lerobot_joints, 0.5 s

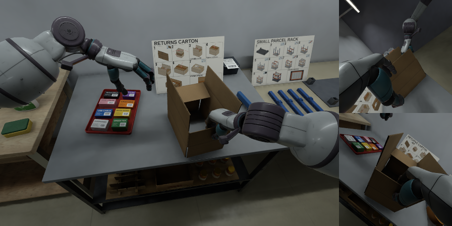R joints 45 68 -46 139 32 -70 56, 512 -232 209, 1 0 -100, 99 16 1, 5, tips 22 58 151, 29 84 154, 6 84 153. L joints 81 42 -57 99 109 -69 -50, 664 49 353, -2 -25 -97, 9 96 -25, 75, tips 21 -10 154, 30 -106 154, 5 -105 154. Torso joints 507. Base. Head -8 49. Camera 174 -10 755, 66 -9 -75, -13 -99 0
{"right_j1.pos": 44.7, "right_j2.pos": 67.8, "right_j3.pos": -46.3, "right_j4.pos": 138.7, "right_j5.pos": 32.1, "right_j6.pos": -70.4, "right_j7.pos": 56.4, "right_grip.pos": 4, "right_thumb_x.pos": 22.1, "right_thumb_y.pos": 58.2, "right_thumb_z.pos": 150.7, "right_index_x.pos": 29.4, "right_index_y.pos": 83.7, "right_index_z.pos": 153.6, "right_middle_x.pos": 6.1, "right_middle_y.pos": 83.8, "right_middle_z.pos": 153.1, "left_j1.pos": 81.0, "left_j2.pos": 42.3, "left_j3.pos": -57.5, "left_j4.pos": 98.7, "left_j5.pos": 108.9, "left_j6.pos": -68.9, "left_j7.pos": -49.6, "left_grip.pos": 63, "left_thumb_x.pos": 21.5, "left_thumb_y.pos": -10.2, "left_thumb_z.pos": 153.5, "left_index_x.pos": 29.8, "left_index_y.pos": -105.6, "left_index_z.pos": 154.3, "left_middle_x.pos": 5.4, "left_middle_y.pos": -105.3, "left_middle_z.pos": 154.4, "t1.pos": 507.3, "forward.pos": 0.0, "left.pos": 0.0, "turn_left.pos": 0.0, "pan.pos": -7.5, "tilt.pos": 48.5}

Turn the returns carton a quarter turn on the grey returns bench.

{"right_j1.pos": 44.9, "right_j2.pos": 64.4, "right_j3.pos": -46.5, "right_j4.pos": 139.6, "right_j5.pos": 28.9, "right_j6.pos": -76.8, "right_j7.pos": 61.1, "right_grip.pos": 0, "right_thumb_x.pos": 27.0, "right_thumb_y.pos": 75.3, "right_thumb_z.pos": 143.4, "right_index_x.pos": 29.2, "right_index_y.pos": 71.6, "right_index_z.pos": 149.9, "right_middle_x.pos": 6.3, "right_middle_y.pos": 75.2, "right_middle_z.pos": 149.7, "left_j1.pos": 79.8, "left_j2.pos": 40.9, "left_j3.pos": -58.6, "left_j4.pos": 98.5, "left_j5.pos": 108.9, "left_j6.pos": -66.0, "left_j7.pos": -50.2, "left_grip.pos": 63, "left_thumb_x.pos": 21.6, "left_thumb_y.pos": -10.2, "left_thumb_z.pos": 153.5, "left_index_x.pos": 29.8, "left_index_y.pos": -104.5, "left_index_z.pos": 154.1, "left_middle_x.pos": 5.3, "left_middle_y.pos": -105.3, "left_middle_z.pos": 154.4, "t1.pos": 507.5, "forward.pos": -0.1, "left.pos": 0.0, "turn_left.pos": 0.0, "pan.pos": -7.5, "tilt.pos": 48.5}
